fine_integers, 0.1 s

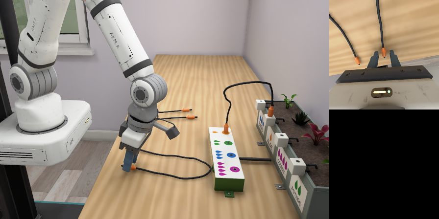R 400 -197 22, -27 6 -96, -21 -98 0, 32. Base. Camera 544 -823 464, -7 91 -41, 100 8 0
40048,-19674,2244,-30679,3282,4235,3235,0,0,0

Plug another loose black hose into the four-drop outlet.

40059,-19574,1721,-30675,3287,4371,3235,-5,0,0
